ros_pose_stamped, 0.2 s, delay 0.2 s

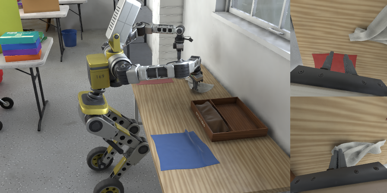R 540 -99 52, 20 23 -95, -13 97 21, 2. L 552 213 137, 0 0 -100, -31 -95 0, 32. Base. Camera -268 -1612 866, 26 85 -47, 96 -30 0
right_pose: {position: {x: 0.5398, y: -0.0990, z: 0.0521}, orientation: {x: -0.056, y: 0.987, z: 0.110, w: 0.106}}
right_gripper: {position: 0.0019}
left_pose: {position: {x: 0.5522, y: 0.2125, z: 0.1374}, orientation: {x: -0.988, y: 0.155, z: -0.002, w: 0.000}}
left_gripper: {position: 0.0322}
base: {forward: 0.0000, left: 0.0000, turn_left: 0.000}

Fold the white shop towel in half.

right_pose: {position: {x: 0.5102, y: -0.1487, z: 0.0542}, orientation: {x: 0.012, y: 0.993, z: 0.109, w: 0.052}}
right_gripper: {position: 0.0003}
left_pose: {position: {x: 0.5391, y: 0.1871, z: 0.1369}, orientation: {x: -0.988, y: 0.155, z: -0.001, w: -0.002}}
